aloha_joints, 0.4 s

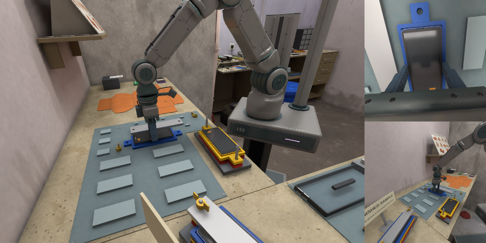R joints 43 32 3 102 -2 46 4, 444 -338 29, 0 0 -100, 69 72 0, 66. Torso joints 419. Base. Camera 879 37 371, -77 -43 -47, -47 88 -4
[0.758, 0.561, 0.046, 1.778, -0.031, 0.808, 0.067, 0.60, 0.419, 0.000, 0.000, 0.000]

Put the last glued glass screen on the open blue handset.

[0.759, 0.565, 0.047, 1.779, -0.030, 0.802, 0.065, 0.54, 0.419, 0.000, 0.000, 0.000]
